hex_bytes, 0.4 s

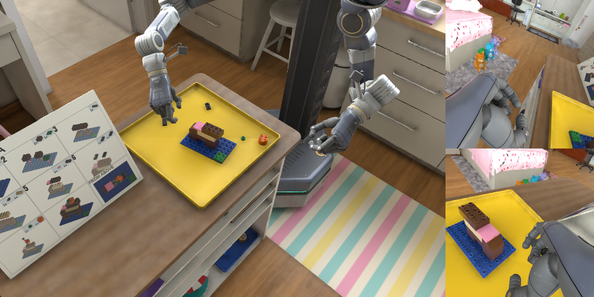R -121 840 843, 40 91 -5, -10 -1 -100, 28, tips 16 17 107, 16 77 108, 6 43 74, -10 41 65, -21 40 59. L 255 750 663, -81 58 10, 13 1 99, 4, tips 17 -33 106, 18 -61 108, 7 -43 74, -10 -41 66, -22 -40 59. Base. Camera 916, 2 77 64, 100 -3 0

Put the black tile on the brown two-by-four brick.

51C6C88E98D568C5BEC247FE8088068057CE7F28047FE812800800800800800800800800800800800800F5F800800800800800800800800800800800800800800800800800800
